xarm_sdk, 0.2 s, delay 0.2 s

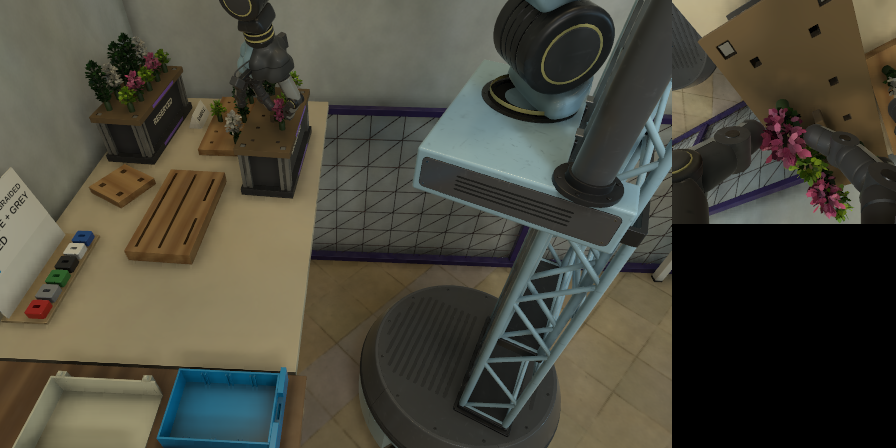R 571 46 999, 2 -24 -97, 99 -12 5, 32, tips 0 -28 176, 30 94 177, 0 28 178, -30 94 177. Base. Camera 10 777 1521, 35 -62 -70, -87 -49 0
arm.set_servo_cartesian([570.9, 45.7, 999.3, 176.8, 13.7, 82.3])
arm.set_gripper_position(179)
arm.move_thumb(0.0, -27.8, 176.1)
arm.move_index(30.3, 94.5, 176.5)
arm.move_middle(0.0, 27.6, 178.3)
arm.move_ring(-30.3, 93.8, 177.0)
base.move(0.0, 0.0, 0.0)

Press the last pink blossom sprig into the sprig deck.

arm.set_servo_cartesian([571.1, 46.1, 1004.1, 176.7, 13.7, 82.3])
arm.set_gripper_position(243)
arm.move_thumb(0.0, -34.8, 176.2)
arm.move_index(30.3, 107.4, 170.1)
arm.move_middle(0.0, 32.6, 178.3)
arm.move_ring(-30.3, 107.5, 169.2)
